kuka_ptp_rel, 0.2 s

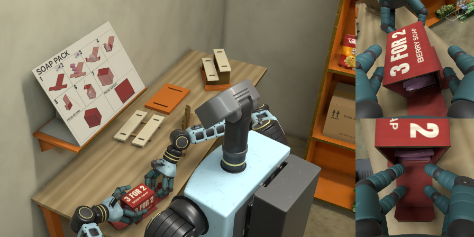R joints 51 54 -74 112 85 -50 53, 416 -67 829, 5 61 -79, 100 -8 0, 25, tips 19 -21 131, 19 21 131, -19 22 131, -19 -21 131. L joints 11 23 -18 98 91 -81 -5, 417 41 863, -8 -92 -38, -93 21 -32, 91, tips 19 54 131, 19 -54 131, -19 -53 131, -19 53 131. Torso joints 675. Base. Camera -372 733 2021, 51 -61 -60, -77 -64 -1

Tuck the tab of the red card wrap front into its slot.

R: GRIP(25.6)
L: PTP_REL {A1 0.39, A2 0.79, A3 0.60, A4 1.25, A5 0.27, A6 -0.44, A7 7.32}
L: GRIP(91.2)
